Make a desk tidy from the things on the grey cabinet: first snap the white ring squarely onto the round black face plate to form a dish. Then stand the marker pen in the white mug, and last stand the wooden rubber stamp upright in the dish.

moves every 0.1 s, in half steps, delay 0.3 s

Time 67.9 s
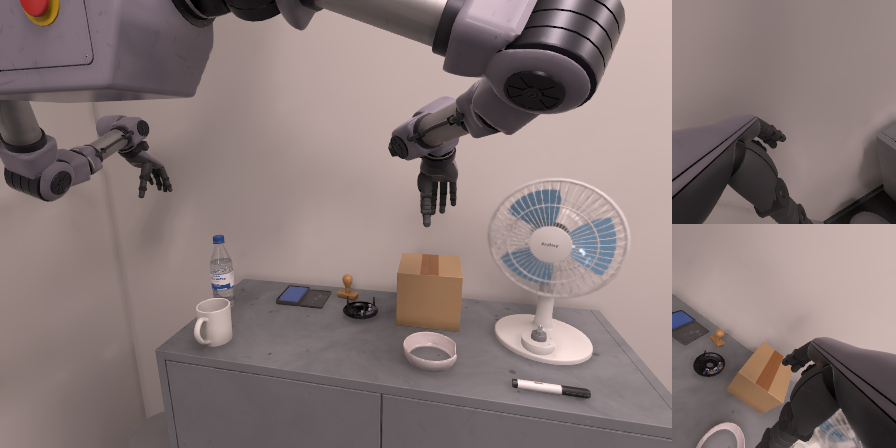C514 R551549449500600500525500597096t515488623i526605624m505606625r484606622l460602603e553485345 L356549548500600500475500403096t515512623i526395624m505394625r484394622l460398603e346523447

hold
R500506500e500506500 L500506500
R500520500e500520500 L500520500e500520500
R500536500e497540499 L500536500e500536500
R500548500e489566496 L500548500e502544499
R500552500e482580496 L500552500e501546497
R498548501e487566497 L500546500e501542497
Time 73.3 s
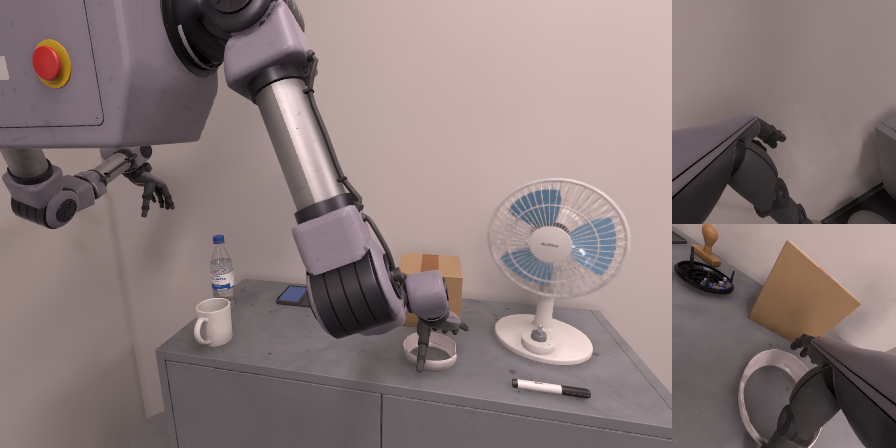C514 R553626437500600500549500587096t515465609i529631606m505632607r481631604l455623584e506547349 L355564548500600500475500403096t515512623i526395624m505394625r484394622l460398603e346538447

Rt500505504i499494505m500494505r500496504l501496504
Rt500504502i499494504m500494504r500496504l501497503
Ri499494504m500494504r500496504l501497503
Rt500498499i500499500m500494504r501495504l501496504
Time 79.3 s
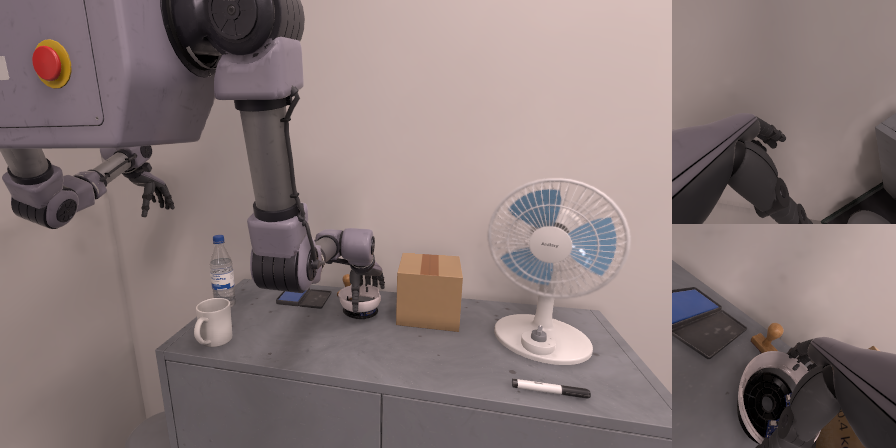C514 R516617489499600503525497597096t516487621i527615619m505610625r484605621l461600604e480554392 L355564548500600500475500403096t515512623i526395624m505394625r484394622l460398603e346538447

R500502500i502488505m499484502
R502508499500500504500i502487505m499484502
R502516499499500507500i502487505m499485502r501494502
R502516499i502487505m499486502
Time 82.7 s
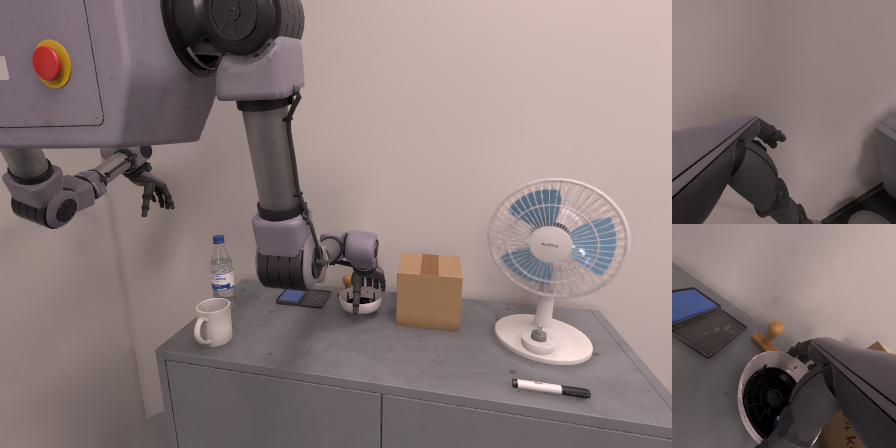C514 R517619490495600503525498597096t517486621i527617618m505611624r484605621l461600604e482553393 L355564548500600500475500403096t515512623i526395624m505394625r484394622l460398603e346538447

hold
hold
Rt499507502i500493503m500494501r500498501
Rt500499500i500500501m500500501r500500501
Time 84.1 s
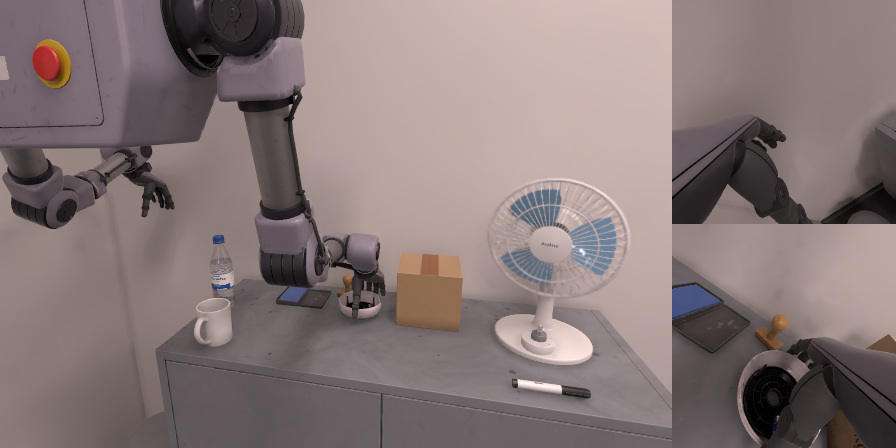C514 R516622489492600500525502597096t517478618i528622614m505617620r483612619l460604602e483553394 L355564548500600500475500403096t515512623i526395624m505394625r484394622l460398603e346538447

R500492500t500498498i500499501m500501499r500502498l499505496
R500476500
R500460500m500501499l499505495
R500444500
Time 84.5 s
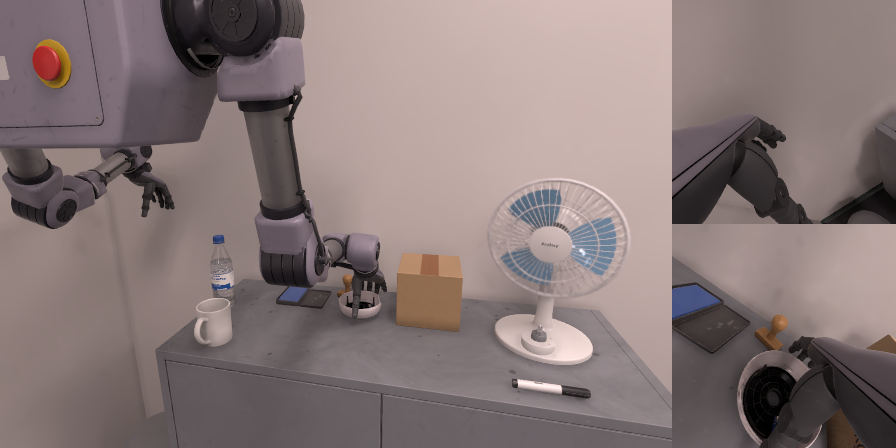C514 R516622489492600500525502597096t515468611i528626610m505626613r482625609l458614594e483553394 L355564548500600500475500403096t515512623i526395624m505394625r484394622l460398603e346538447

R498442501
R498450501
R500466500
hold
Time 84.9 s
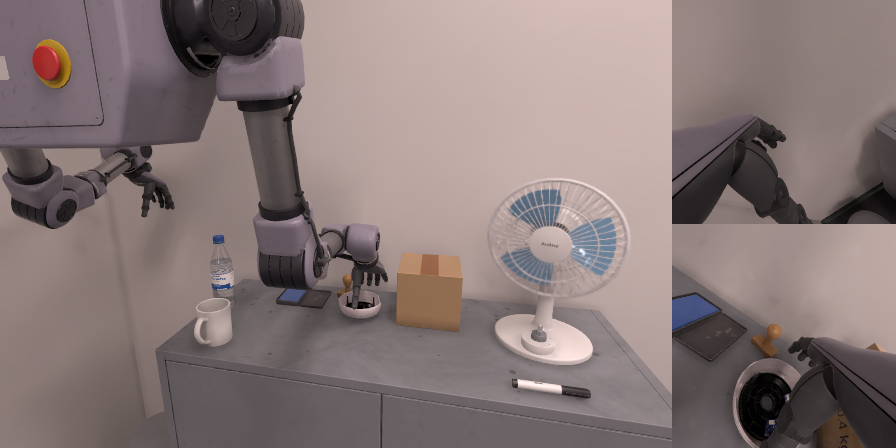C514 R516613489493600500525502597096t515467610i528626611m505627612r482626608l456620588e482553392 L355564548500600500475500403096t515512623i526395624m505394625r484394622l460398603e346538447

hold
hold
R500500500
Ri500499501
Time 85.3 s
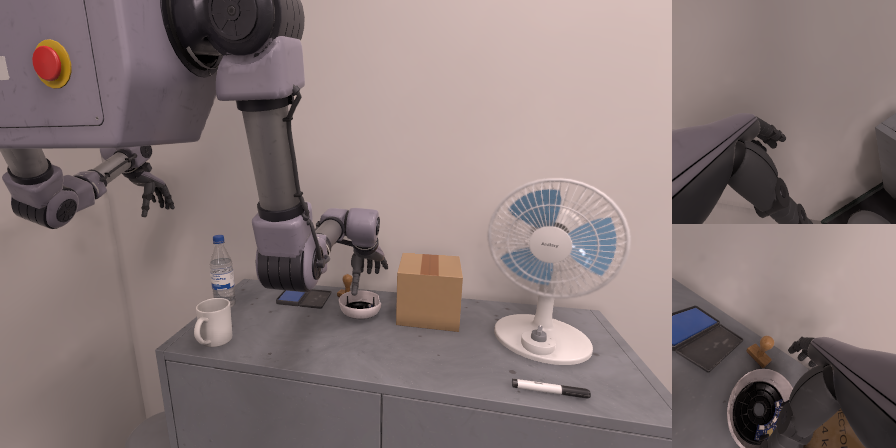C514 R516607489493600500525502597096t515467610i528626611m505627612r482626608l456620588e482554392 L356564548500600500475500403096t515512623i526395624m505394625r484394622l460398603e346538447

Rt500504504i499494505m500497503r501491504l500499501
Rt500511509i499487510m500491508r504456507l505480514
Rt500517511i498484511m500484511r507423485l513440513
Rt500517509i498485509m500483511r506428463l516422483
Rr503458453l512441459
Rm500494503
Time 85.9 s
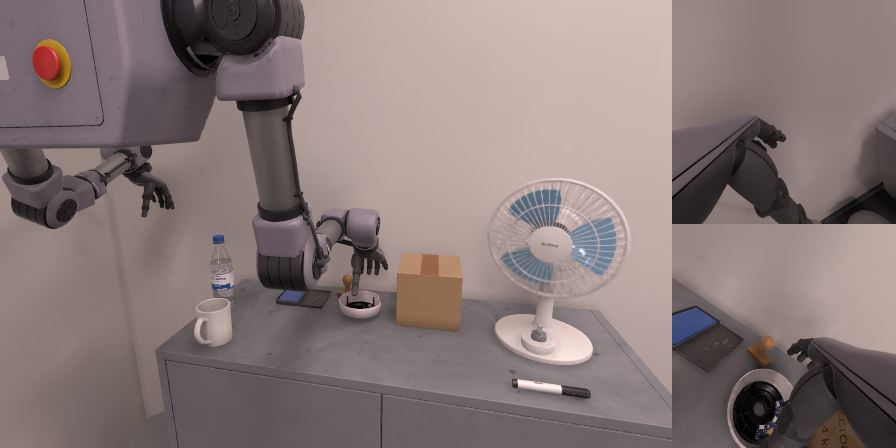C514 R516607489492600500525502597096t515471614i528621615m505624615r483612613l457616592e482554392 L355564548500600500475500403096t515512623i526395624m505394625r484394622l460398603e346538447

hold
Rr500500496l500499494
R502498486501498497500t500503501i500497501m500496500l500500496 L507496487
R504496460501496493500t500512503i500494502m500493501r500500498 L520488463
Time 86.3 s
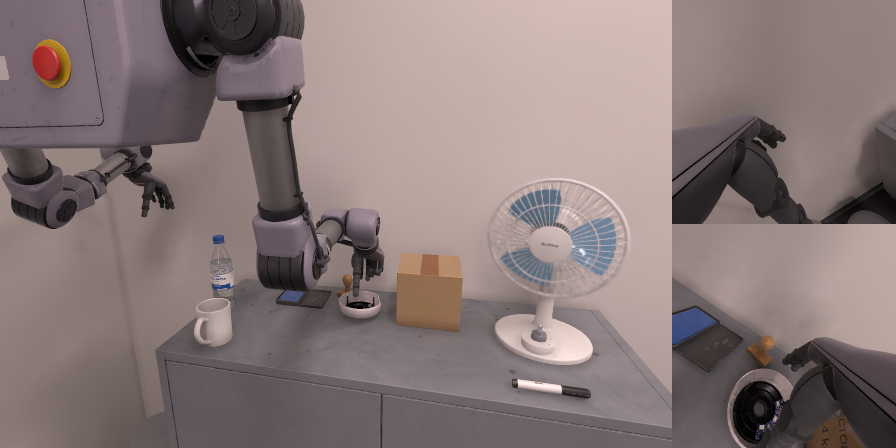C514 R516607489492600500525502597096t515487623i526606624m505607625r489540570l473538566e482554392 L356564548500600500475500403096t515512623i526395624m505394625r484394622l460398603e346538447

R509496428498492487500t500501500i500499500m500499500r500499500 L532482435
R513496406498490483500t499501500i500498500m500498500r500500501 L541478417
R525494398498488479500t499500499i500497500m500497499r500500501 L546472410
R537494396499486476500t500505500i500499499 L549472406
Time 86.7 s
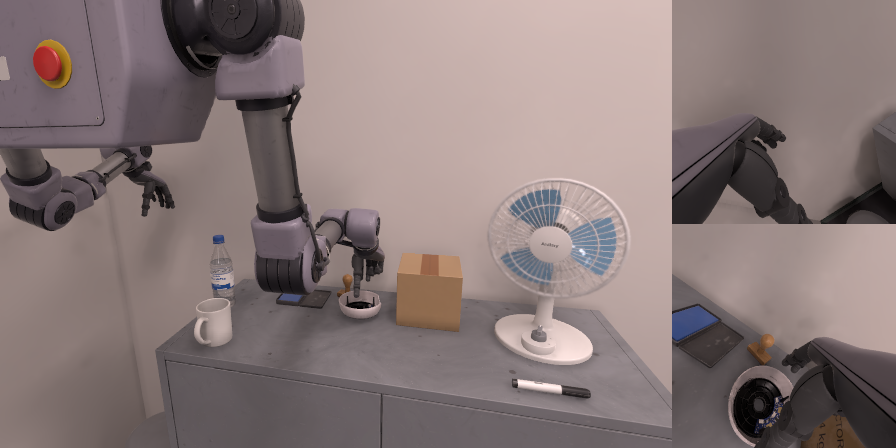C514 R517606486495600500524501597096t516491624i526603625m505603626r489540566l473537560e482554388 L357563545500600500475500403096t515512623i526395624m505394625r484394622l460398603e345540445

R558496415499484476500t500506500i500498499m500494500 L548472409
R579498435497484477500t500505500i500497498m500495500 L548472409
R597498460497486477500t500505500m500492500 L544474418
R606498476497488477500t500505500i501507498m500495500 L539476427
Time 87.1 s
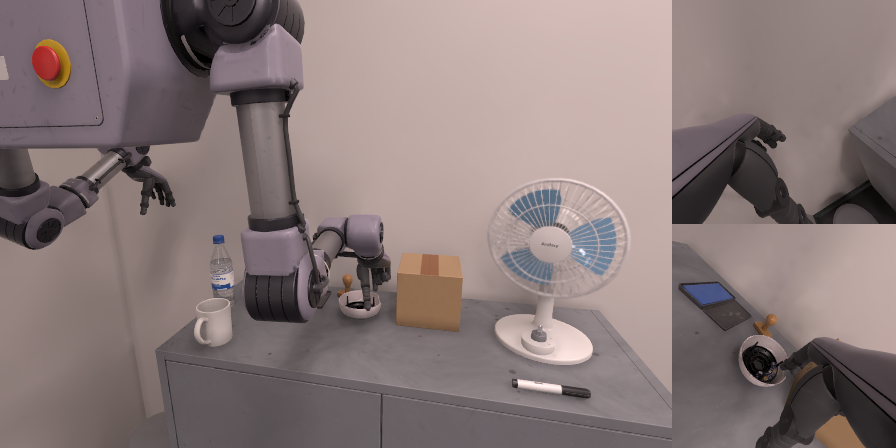C514 R522605465510600499516499599088t515495624i525596627m505600625r489540566l473538559e483555368 L366558526500600501475501403096t515512623i526395624m505394625r484394622l460398603e346546432

R598502486499490480500t500508500i501512498m500493500 L526484449
R580500494499492485500t500510500m500492500 L512492476
R550500497499494489500t500511500m500490500
R522500500t500511500m500489500
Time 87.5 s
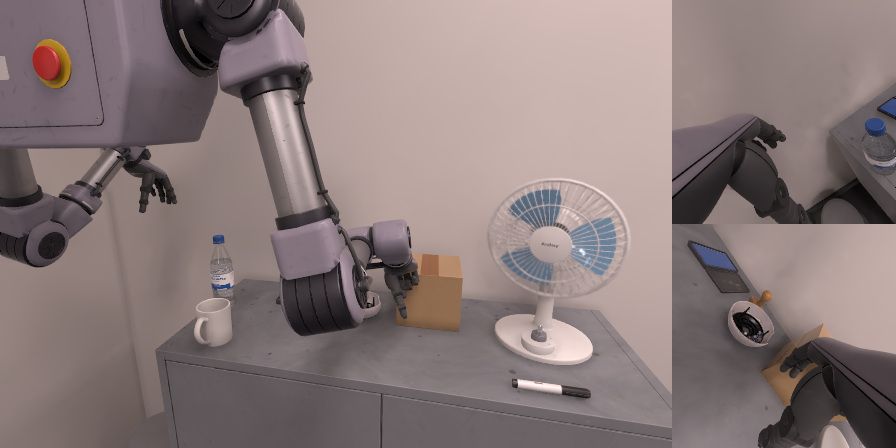C514 R541605455526596499505499600077t515501624i525594626m505592625r489540566l473538559e499551356 L375552509500600501475501403096t515512623i526395624m505394625r484394622l460398603e356552422

Rt500511500m500489500
Rt500503500i499494502m500498500
Rt501522495i499482502m500490497r500501498l500500499
Rt500498500i499495500m500498500r500500499l500500501
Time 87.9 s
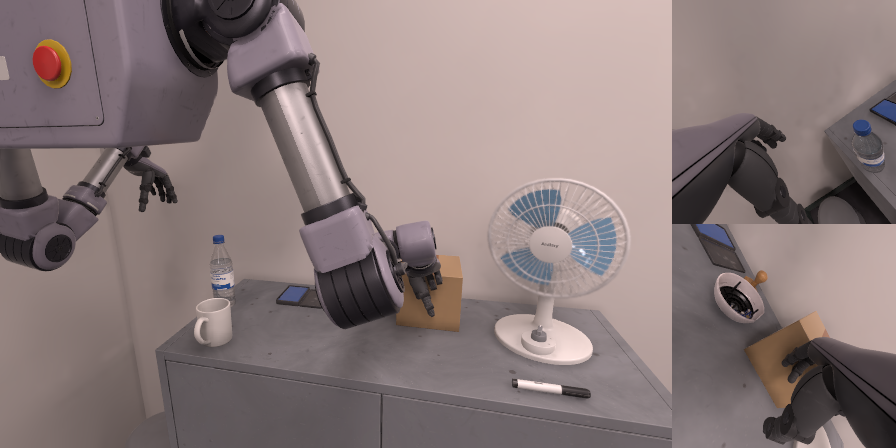C514 R554605454534594500500500600062t515515624i526603625m505580625r489540566l473538559e508548356 L377551506500600500475500403096t515512623i526395624m505394625r484394622l460398603e359553420

Rt500499501i500497499m500496501l500500501
Rt499493502i500500499r500500501l500500501
Ri499493500r500500501 B500499499
Ri499490500 B501493490
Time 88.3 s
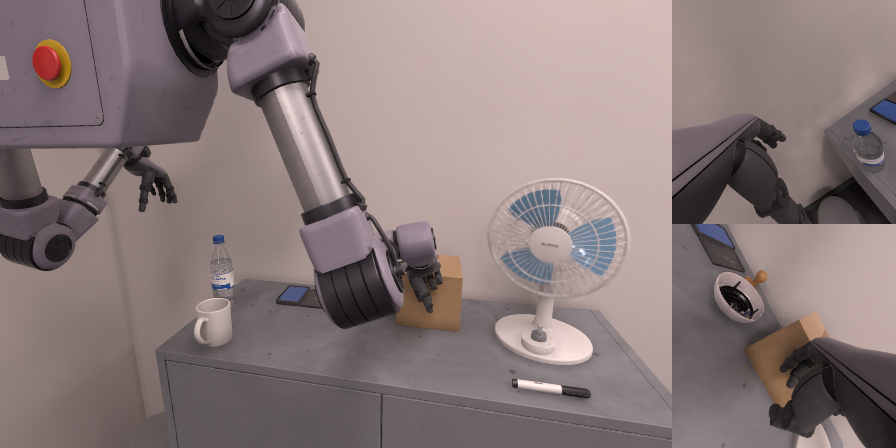C514 R554605454534594500500500600042t515526623i525592626m505572624r489540565l473537559e508548356 L377551506500600500475500403096t515512623i526395624m505394625r484394622l460398603e359553421

Ri499489500 B502482473
Ri499490500 B503470455
Ri499490500 B503461443
Rt501511498i500496499m500495498r500500499l500500499 B503458438
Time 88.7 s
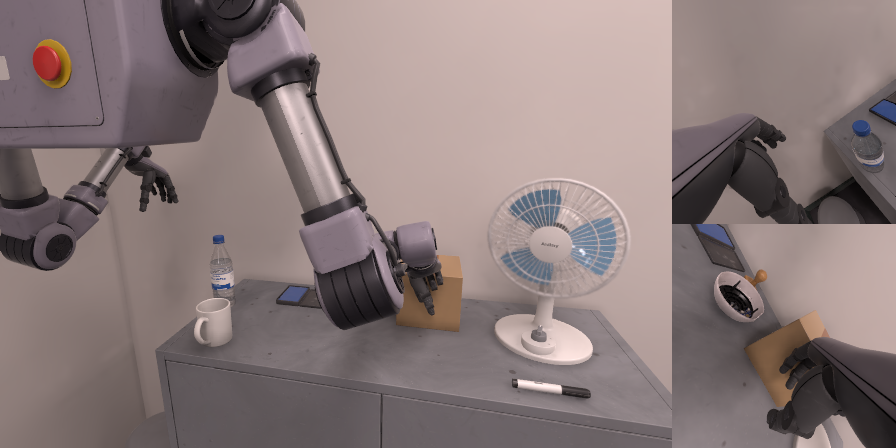C514 R556605451534594500502500600043t515521624i524586626m505572626r489540566l473538560e510548353 L380551506500600500473500404096t515512623i526395624m505394625r484394622l460398603e363553422

Rt503531490i499488497m500486494r500500497l500500498 B503461441
Rt500498500i500497500m500501500r500500501l500500499 B503469453
Rr500500501l500500501 B502480469
Rl500500501 B501492488
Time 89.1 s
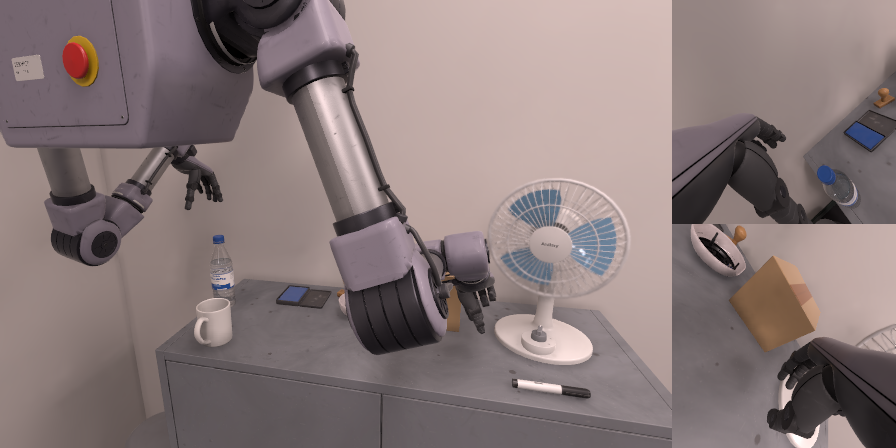C514 R580605429534594495516500599035t515523624i523576626m505571625r489540566l473538560e519548339 L413551508500600500460500408096t515512623i526395624m505394625r484394622l460398603e382553427

hold
R495502503
hold
hold
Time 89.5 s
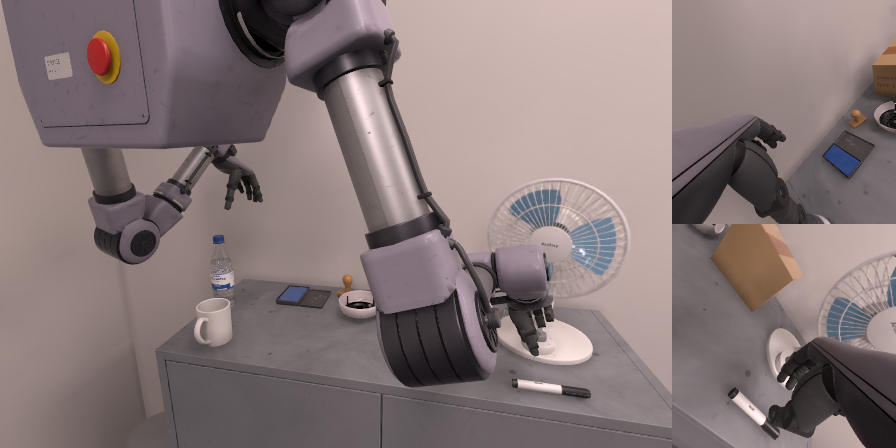C514 R594604411533594492526500597033t515524624i523572625m505571625r489540566l473537559e524548328 L436551506500600500451500413096t515512623i526395624m505394625r484394622l460398603e397553429

hold
R501526497t500501500i500499500m500499500
R500554496t500503500i500498500
R500578496t501510499i500495499m500496499r500500498l500500499
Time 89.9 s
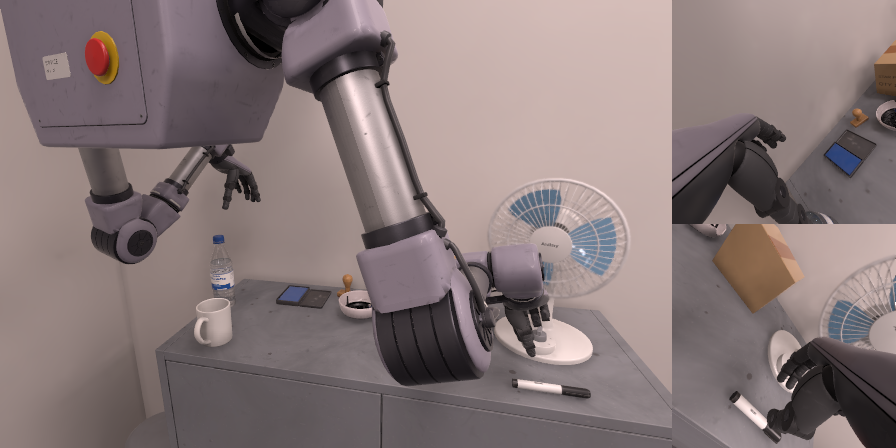C514 R592605412533594492526500597036t515521624i523573625m505572625r489540566l473538559e523548329 L434551507500600500451500413096t515512623i526395624m505394625r484394622l460398603e396553429

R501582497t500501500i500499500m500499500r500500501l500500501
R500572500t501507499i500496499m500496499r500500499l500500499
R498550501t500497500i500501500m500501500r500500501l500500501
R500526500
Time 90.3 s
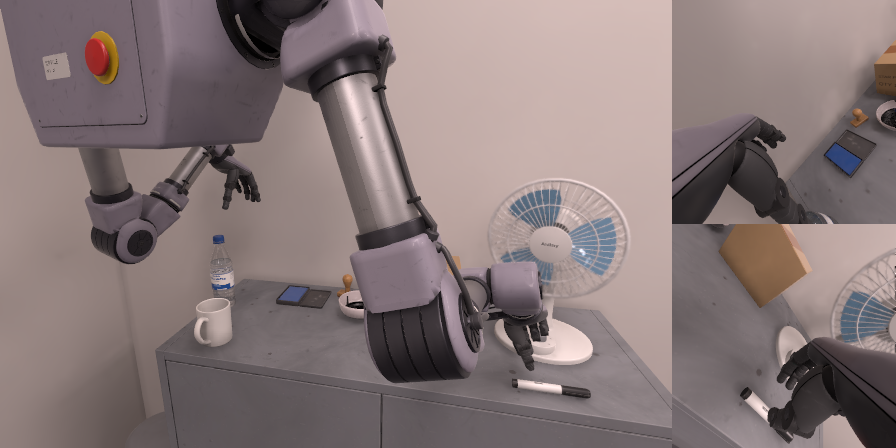C514 R593617411533594491526500597028t515527624i522569625m505570625r489540565l473538559e521550334 L435551507500600500451500413096t515512623i526395624m505394625r484394622l460398603e396553429

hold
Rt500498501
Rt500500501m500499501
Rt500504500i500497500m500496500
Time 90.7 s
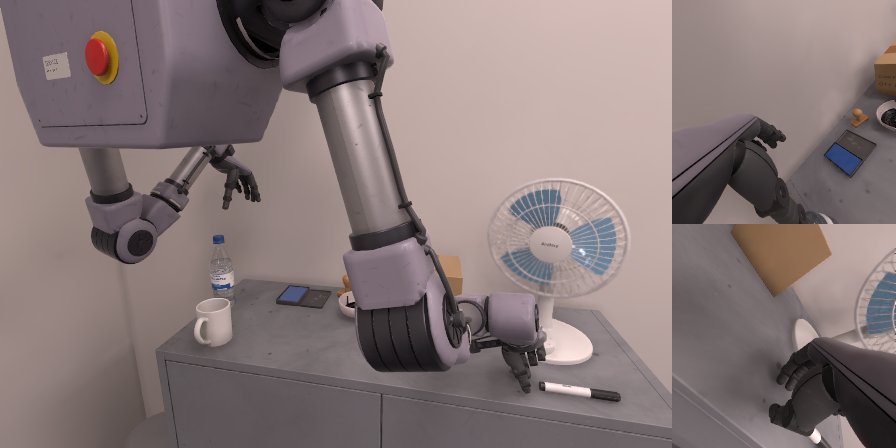C514 R593626411533594492526500597028t515526624i522569625m505569625r489540566l473537560e520551337 L435551507500600500451500413096t515512623i526395624m505394625r484394622l460398603e396553429

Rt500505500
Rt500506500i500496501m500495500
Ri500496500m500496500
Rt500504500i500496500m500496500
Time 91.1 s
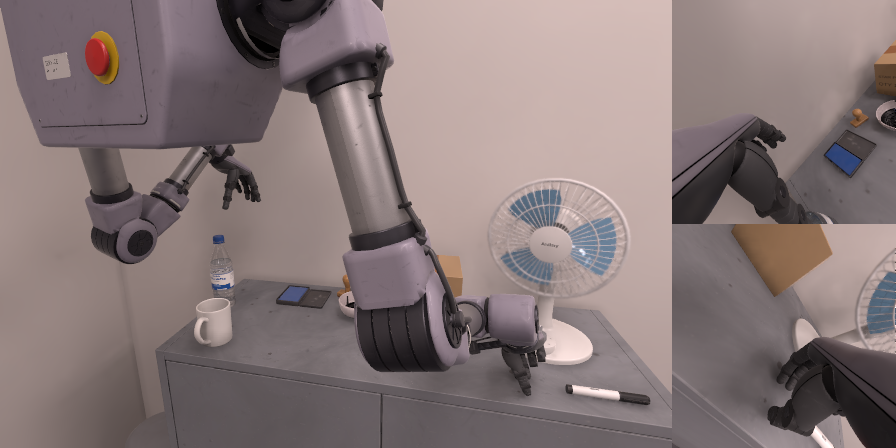C514 R593626411533594492526500597029t515525625i523570625m505569625r489540566l473538560e520551337 L435551507500600500451500413096t515512623i526395624m505394625r484394622l460398603e396553429

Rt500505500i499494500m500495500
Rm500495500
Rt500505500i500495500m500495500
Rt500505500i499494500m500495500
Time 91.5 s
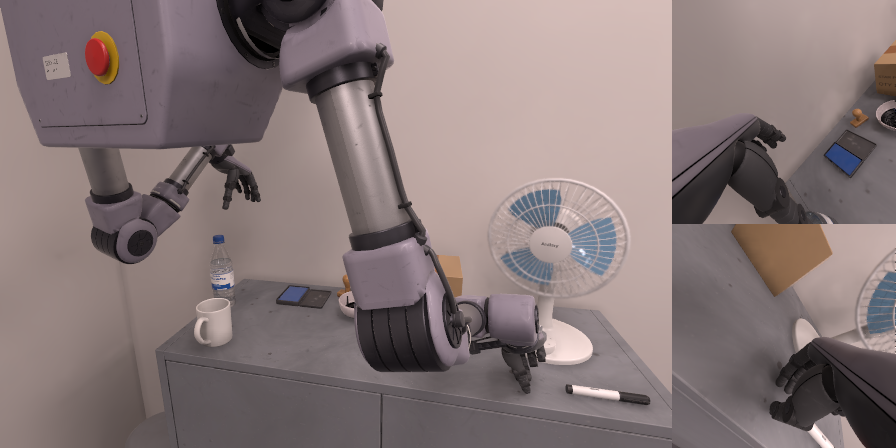C514 R593626411533594492526500597017t515532625i522564625m505563625r489540566l473538560e520551337 L435551507500600500451500413096t515512623i526395624m505394625r484394622l460398603e396553429

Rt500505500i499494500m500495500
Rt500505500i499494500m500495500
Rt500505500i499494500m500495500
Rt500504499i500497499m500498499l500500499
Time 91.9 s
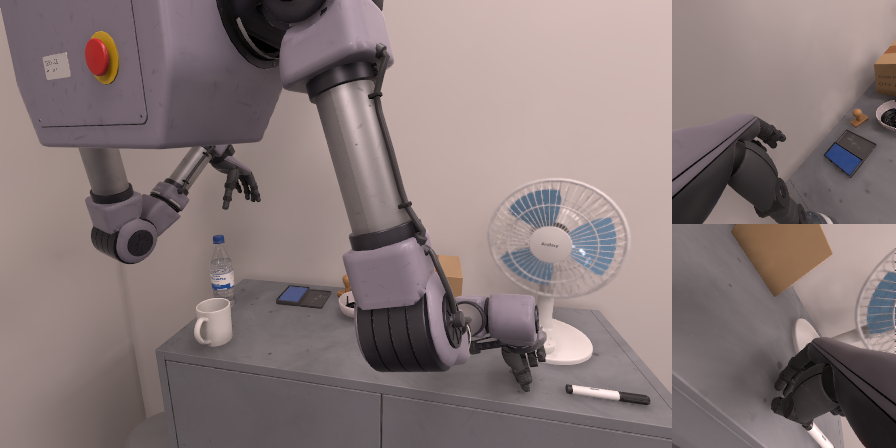C514 R593626411533594492526500597006t515537625i521558626m505557625r489540566l473538560e520551337 L435551507500600500451500413096t515512623i526395624m505394625r484394622l460398603e396553429

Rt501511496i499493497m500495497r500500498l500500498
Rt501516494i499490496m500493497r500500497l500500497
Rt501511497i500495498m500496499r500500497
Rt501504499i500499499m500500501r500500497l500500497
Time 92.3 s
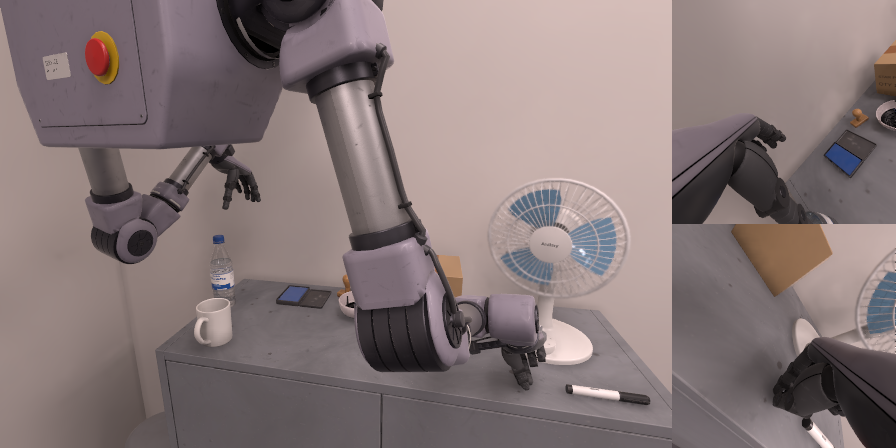C514 R593626411533594492526500597000t515541625i521553626m505552625r489540566l473538560e520551337 L435551507500600500451500413096t515512623i526395624m505394625r484394622l460398603e396553429

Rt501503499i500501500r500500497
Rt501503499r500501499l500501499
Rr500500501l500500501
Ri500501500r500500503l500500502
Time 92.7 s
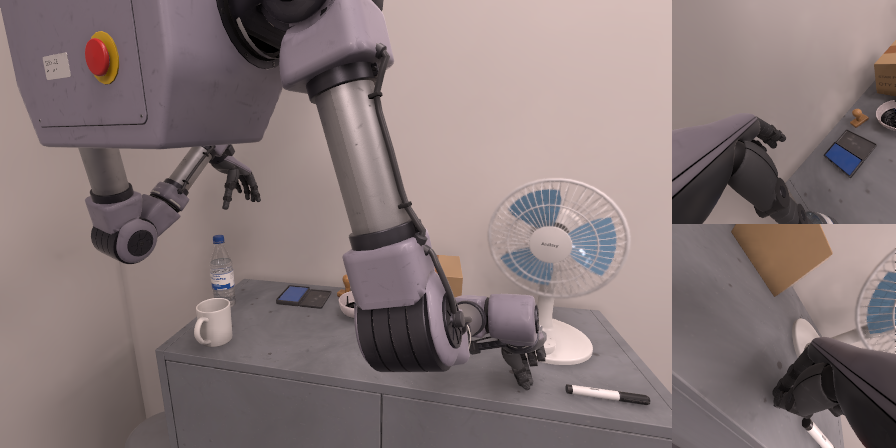C514 R593626411533594492526500597000t514541625i521549625m505550625r489540562l473538556e520551337 L435551507500600500451500413096t515512623i526395624m505394625r484394622l460398603e396553429

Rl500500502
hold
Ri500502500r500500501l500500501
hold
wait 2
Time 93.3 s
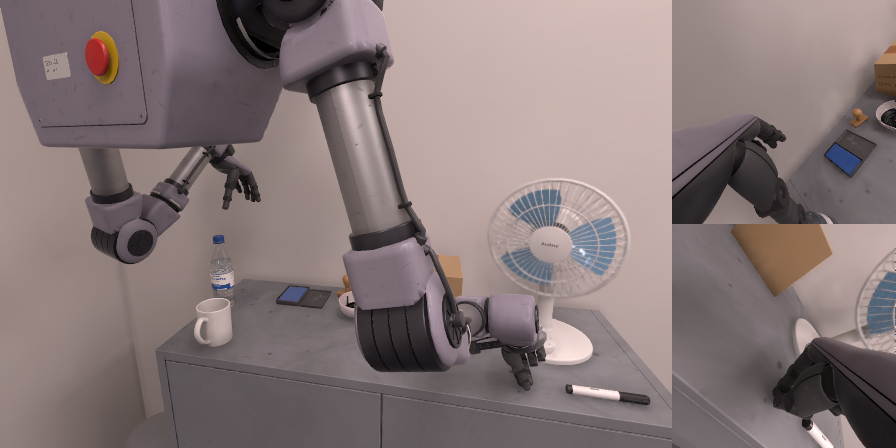C514 R593626411533594492526500597000t514540625i521550625m505550625r489540565l473538558e520551337 L435551507500600500451500413096t515512623i526395624m505394625r484394622l460398603e396553429

Rm500499500
hold
hold
Rt500503499
hold
hold
Ri500502500
Ri500502500
Ri500502500
Ri500502500
Ri500502500
Ri500502500
Ri500502500
Ri500502500
Ri500502500
Ri500502500
Ri500502500
Ri500502500
Ri500502500
Ri500502500
Ri500502500
Ri500502500
Ri500502500
Ri500502500
Ri500502500
Ri500502500
Ri500502500
Ri500502500
Ri500502500
Ri500502500
Ri500502500
Ri500502500
Ri500502500
Ri500502500
Ri500502500
Ri500502500
Ri500502500
Ri500502500
Ri500502500
Ri500502500
Ri500502500
hold
hold
hold
hold
hold
hold
hold
hold
hold
hold
hold
hold
hold
hold
hold
Ri500502500
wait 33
R502478499i500502500m500501500
R510458497t500502499l500500501
R540452491t500498499i501509501m500504500r500500501
R571460485t500500499i500504500m500502500r500500502l500500501
R590460484500502500500t500497500i501508501m500505501l500500501
R589466482t501499500m500502500
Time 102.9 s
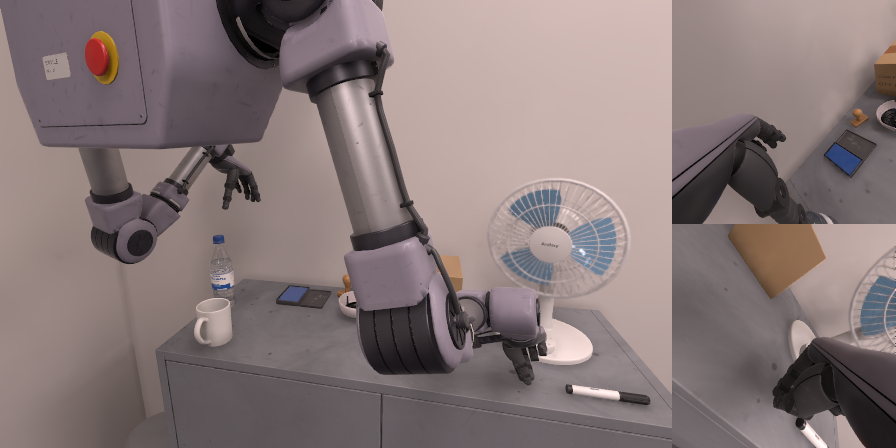C514 R593621411533594492526500597000t514540625i521550625m505550625r489540565l473538558e521551335 L435551507500600500451500413096t515512623i526395624m505394625r484394622l460398603e396553429

R573474486t501496500i501510501m500505500
R556480487t501493500i501510500m500507500
R532488493t500490500i501512499m500510500
Rt500489500i501514499m500511500
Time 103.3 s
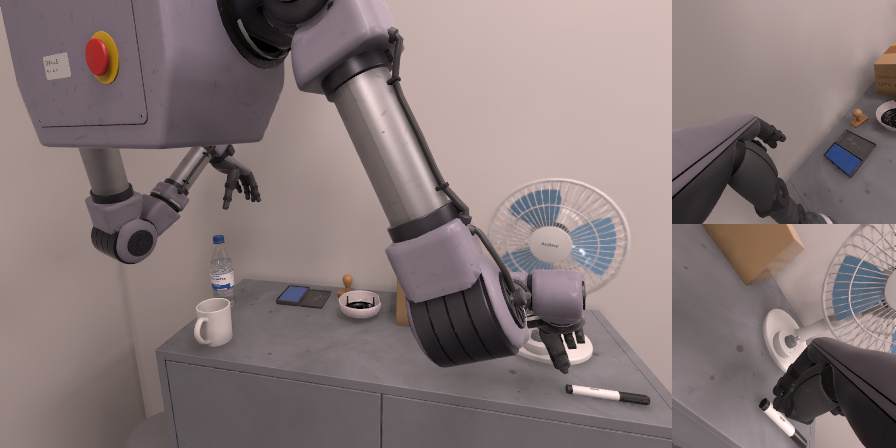C514 R610614407533594491527500596001t514538624i521553626m505555625r489540566l473538559e534545333 L435551507500600500451500413096t515512623i526395624m505394625r484394622l460398603e396553429

Rt500489500i501512499m500511500
Rm500508500
hold
hold
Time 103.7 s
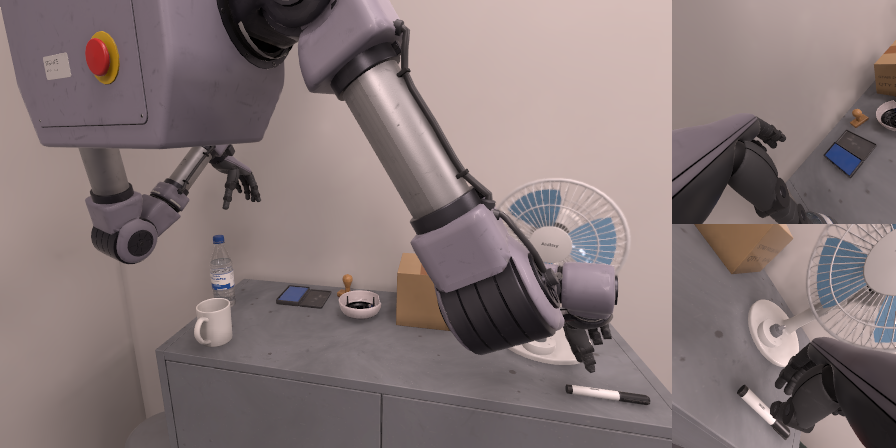C514 R618611406533594491526500596021t515529624i522565626m505564625r489540566l473538560e540543333 L435551507500600500451500413096t515512623i526395624m505394625r484394622l460398603e396553429

R496518502t500501500i500499499m500499500
R495538503497500499500t500502500i500498499
R493554504t500504500i500497500m500499500r500500499
R495560503t501510498i500495499m500497499r500500498l500500498
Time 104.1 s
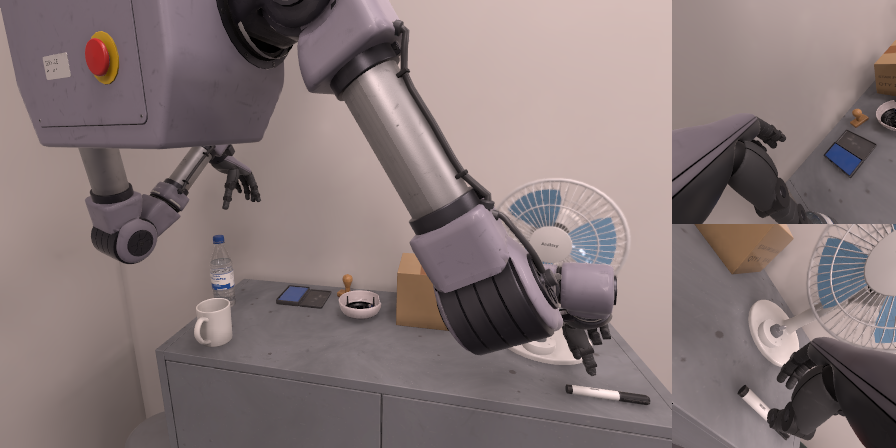C514 R617611406533594491527500596036t515522624i523572626m505572625r489540566l473538560e540543333 L435551507500600500451500413096t515512623i526395624m505394625r484394622l460398603e396553429

R498552501t501500500i500501500m500500501r500499500l500499500
R500536500t500498500i500501500m500499500r500500501l500500501
R500518500r500500501l500500501
R500506500
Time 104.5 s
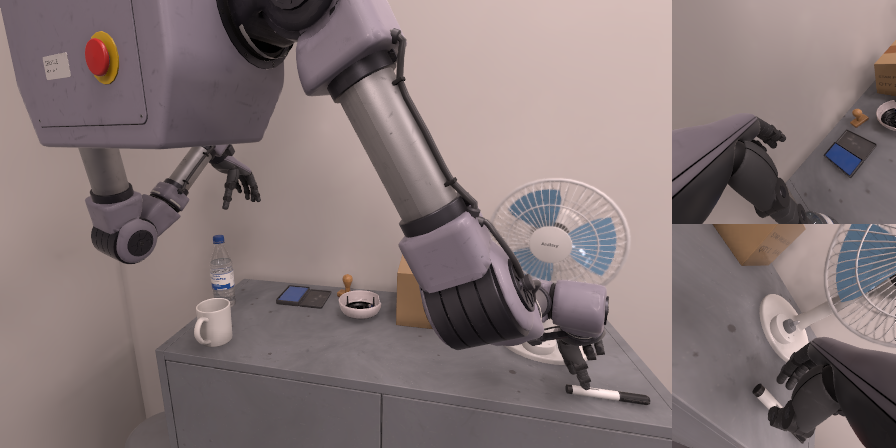C514 R616621406533594490527501596029t515526624i522569625m505570625r489540566l473538559e537545340 L435551507500600500451500413096t515512623i526395624m505394625r484394622l460398603e396553429

hold
Rt500501500m500499500
Rt500504500i500496500m500496500
hold
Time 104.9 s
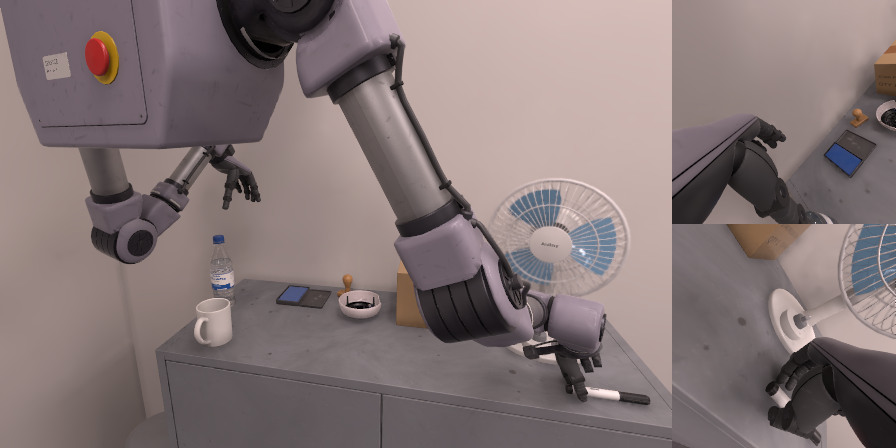C514 R616626406533594490527501596031t515524624i523570625m505570625r489540566l473538560e537546343 L435551507500600500451500413096t515512623i526395624m505394625r484394622l460398603e396553429

Ri500496500m500496500
Rt500503500i500496500m500496500
Ri500496500m500496500
Rt500503500i500496500m500496500
Rt500503500i500496500m500496500
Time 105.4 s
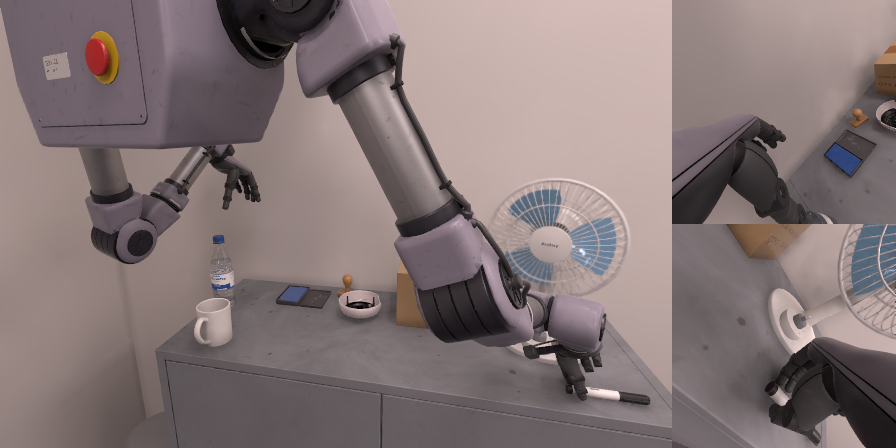C514 R616626406533594490527501596024t515527624i522566625m505566625r489540566l473538560e537546343 L435551507500600500451500413096t515512623i526395624m505394625r484394622l460398603e396553429

Ri500496500m500496500
Rt500503500i500496500m500496500
Rt500501500i500495500m500496500
Rt500499500i500499500m500501500
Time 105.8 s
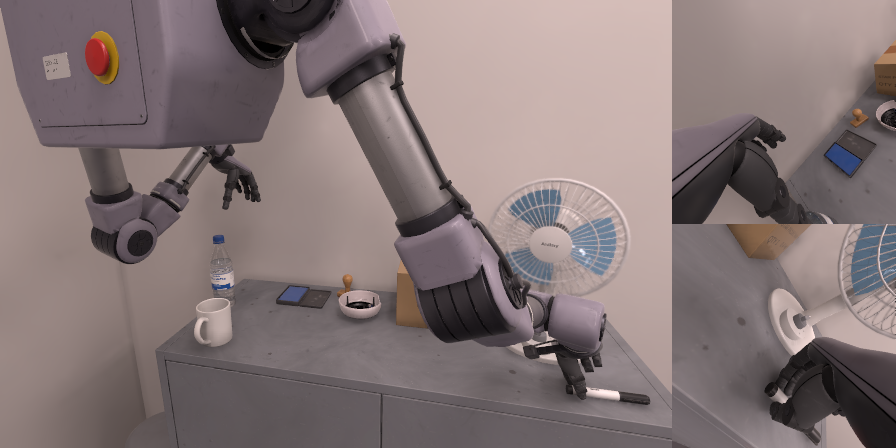C514 R616626406533594490527501596016t515530624i522562625m505561625r489540566l473538560e537546343 L435551507500600500451500413096t515512623i526395624m505394625r484394622l460398603e396553429

Rt501508498i500497499m500497499r500500499l500500499
Rt502517495i500494497m500494497r500500497l500500497
Rt502522492i499491496m500491495
Rt502519493i499490496r500500497
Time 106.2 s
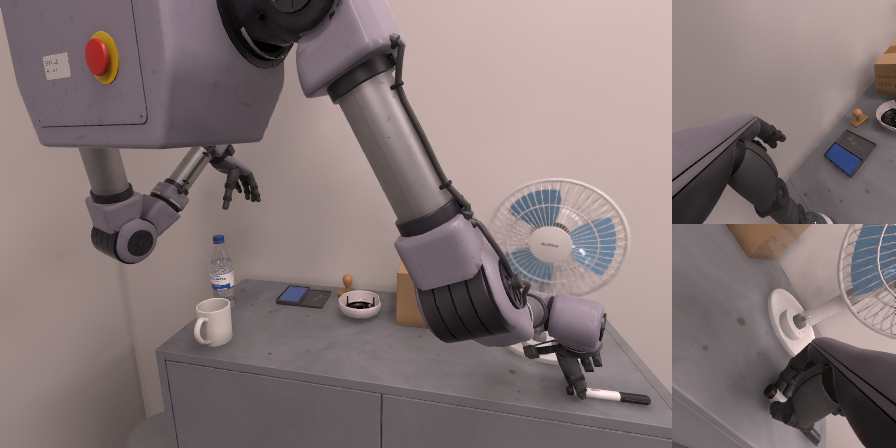C514 R616626406533594490527501596013t515530624i521559626m505558625r489540566l473538560e537546343 L435551507500600500451500413096t515512623i526395624m505394625r484394622l460398603e396553429

Rt502519493i499488496m500491496r500500497l500500498
Rt502518494m500490496l500500498
Rr500500497l500500498
R500498500500498500500r500500497l500500498
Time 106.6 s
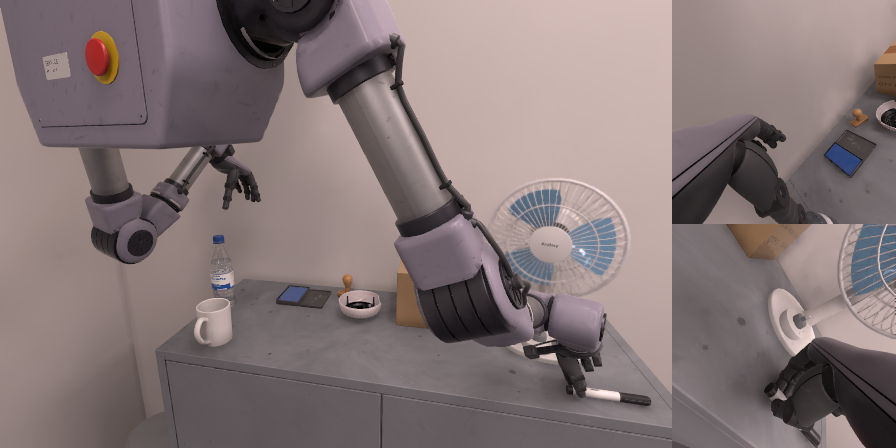C514 R616626406533594490527501596009t515534623i522559625m505557625r489540563l473538557e537546343 L435551507500600500451500413096t515512623i526395624m505394625r484394622l460398603e396553429

R497480499
R489460501502498504500t502519493i499489496r500501497l500501498
R463450503500496513500
R435452504500492522500
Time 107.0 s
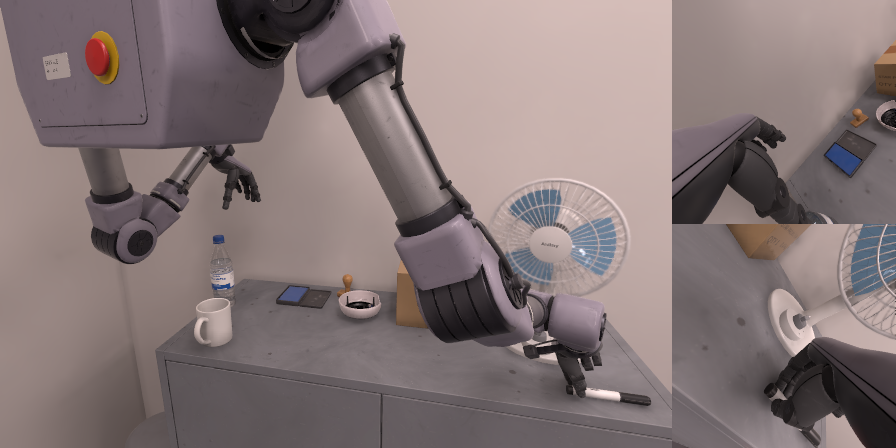C514 R616626406533594490526501597009t515533624i521559625m505557625r489540560l473538555e537546343 L435551507500600500451500413096t515512623i526395624m505394625r484394622l460398603e396553429

R418456506499490530500r500501499l500501498
R411458505498488532500
R410458507499488534500
R410460507499488534500
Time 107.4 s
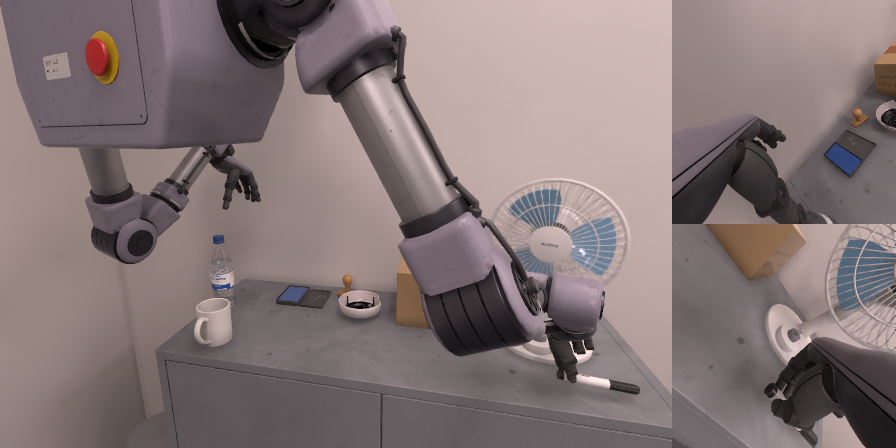C514 R609616407526596492523502597009t515534624i521559625m505557625r488541557l473538553e537544334 L435551507500600500451500413096t515512623i526395624m505394625r484394622l460398603e396553429

R408460508499488534500
R407460506499490534500
R409462506501490533500
R411462506501488533500
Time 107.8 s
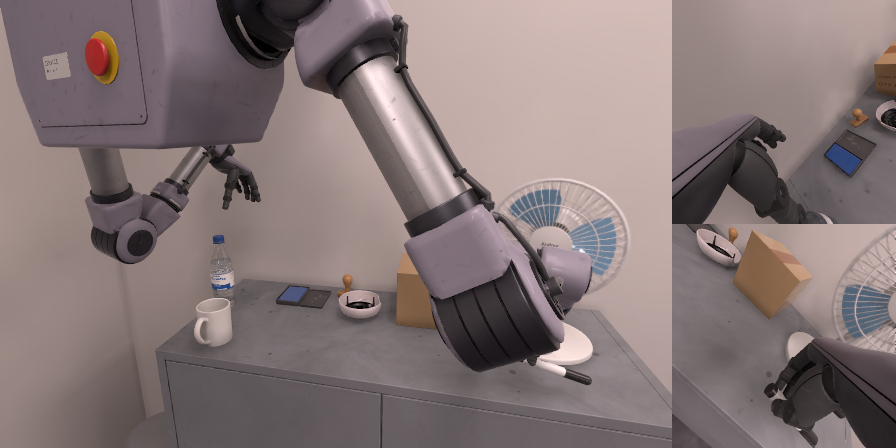C514 R589608408505600492514507599009t515534624i521559625m505557625r488542556l472539551e537542326 L435551507500600500451500413096t515512623i526395624m505394625r484394622l460398603e396553429

R423466507499490530500
R440474506499492525500
R463486503
R487494502501498506500
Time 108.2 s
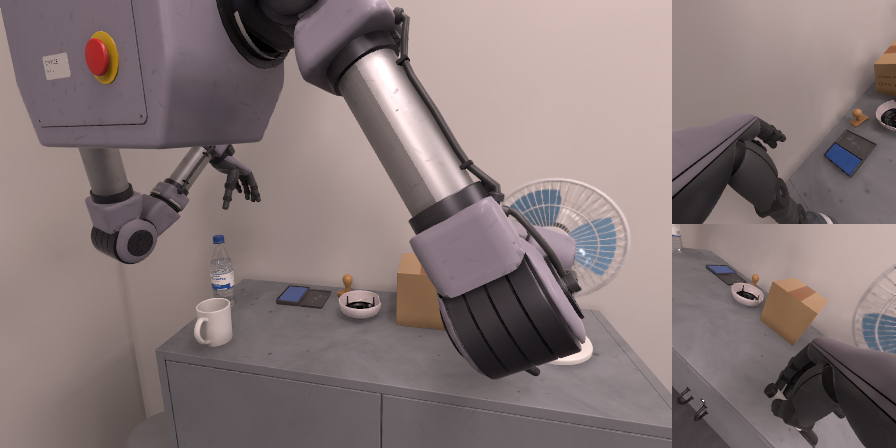C514 R570600410483598492504509600009t515534624i521559625m505557625r488542556l472539551e537539321 L435551507500600500451500413096t515512623i526395624m505394625r484394622l460398603e396553429

hold
hold
B500501501
B500506503
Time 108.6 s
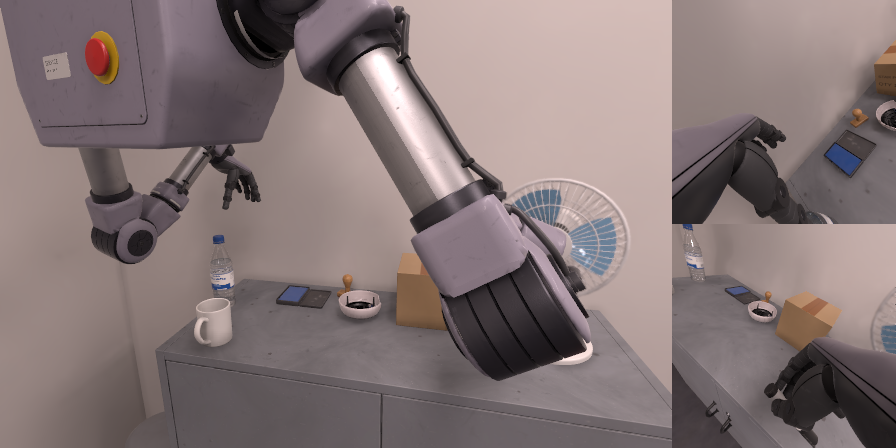C514 R561596410472596491499510600009t515534624i521559625m505557625r488542556l472539551e537539320 L435551507500600500451500413096t515512623i526395624m505394625r484394622l460398603e396553429

B500516508
B501529513
B501541519
B501550524
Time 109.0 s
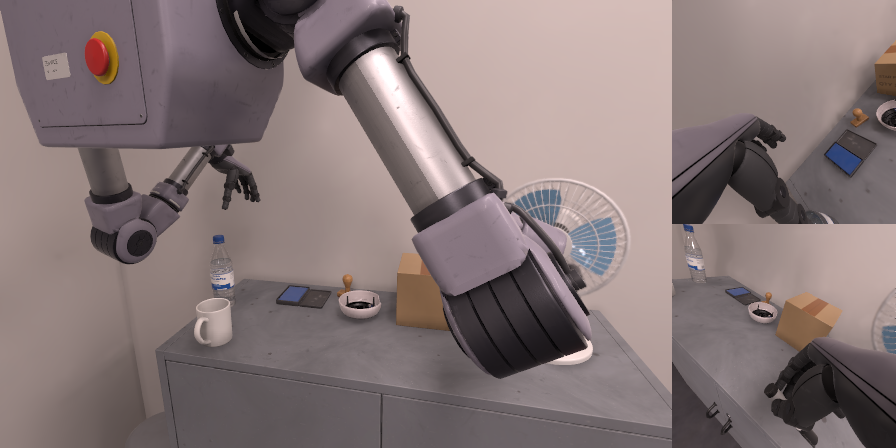C514 R560596411472596491499509600009t515534624i521559625m505557625r488542556l472539551e537539321 L434551507500600500452500412096t515512623i526395624m505394625r484394622l460398603e395553429

B501558528
B501564530
B500566531
B500567532
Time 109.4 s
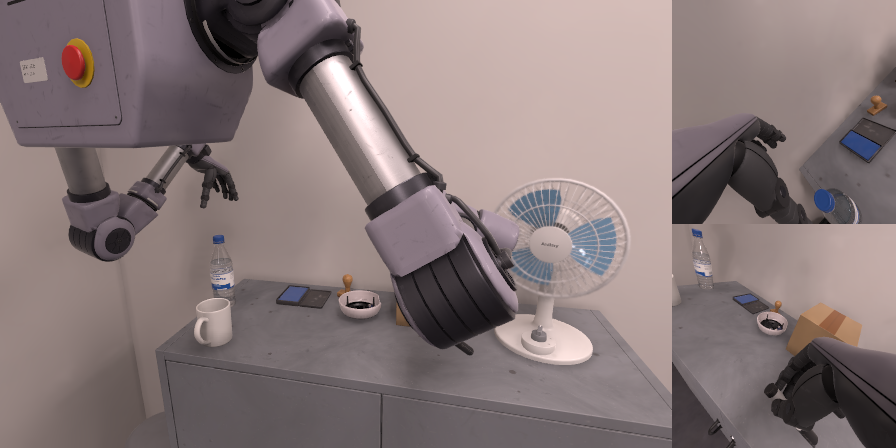C514 R545596425473596489494509599009t515534624i521559625m505557625r488542556l472539551e526539333 L413551514500600500456500410096t515512623i526395624m505394625r484394622l460398603e379553434

B500566532
B501563530
B501556526
Rt503519494r500501500l500501500 B500549523
